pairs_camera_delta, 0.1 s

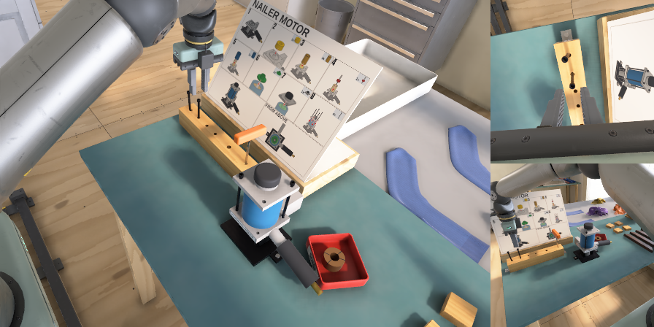R -119 -193 885, -9 70 70, 83 -33 44, 22. Camera 1474, 9 -70 -71

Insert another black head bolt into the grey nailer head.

position x=-1 y=+0 z=+0 rotation rx=+0.1 ry=+0.1 rz=+0.1
